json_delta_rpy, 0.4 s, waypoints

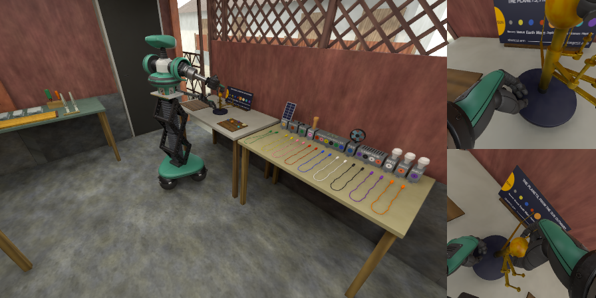R 480 -255 1011, 0 0 -100, 100 -1 0, 31, tips 14 14 124, 15 78 125, 6 44 66, -10 40 59, -22 40 53. L 453 -198 841, 13 -52 -85, -97 -26 0, 6, tips 15 -36 124, 24 -57 125, 6 -58 125, -10 -41 66, -22 -39 60. Base. Camera -1256 -1616 1659, 68 51 -53, 60 -80 -1

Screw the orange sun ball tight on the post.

{"right": {"position": {"x": 1.7, "y": -2.8, "z": -2.2}, "rotation": {"roll": 0.5, "pitch": 0.1, "yaw": 43.1}, "grip": 0.36, "thumb": {"thumb_x": 0.6, "thumb_y": -1.1, "thumb_z": 0.0}, "index": {"index_x": 0.0, "index_y": 2.3, "index_z": 0.0}, "middle": {"middle_x": 0.0, "middle_y": 0.0, "middle_z": 6.4}, "ring": {"ring_x": 0.0, "ring_y": -1.1, "ring_z": 3.3}, "little": {"little_x": 1.0, "little_y": -1.0, "little_z": 4.0}}, "left": {"position": {"x": 0.6, "y": 2.6, "z": -12.1}, "rotation": {"roll": 0.3, "pitch": 0.8, "yaw": 0.2}, "grip": 0.15, "thumb": {"thumb_x": 0.5, "thumb_y": 0.1, "thumb_z": 0.7}, "index": {"index_x": 0.3, "index_y": 0.2, "index_z": 0.6}, "middle": {"middle_x": 1.0, "middle_y": -14.7, "middle_z": 6.9}, "ring": {"ring_x": 0.0, "ring_y": 0.0, "ring_z": 0.1}, "little": {"little_x": 0.4, "little_y": 0.0, "little_z": 0.5}}, "base": {"forward": -0.1, "left": 0.1, "turn_left": 0.0}}
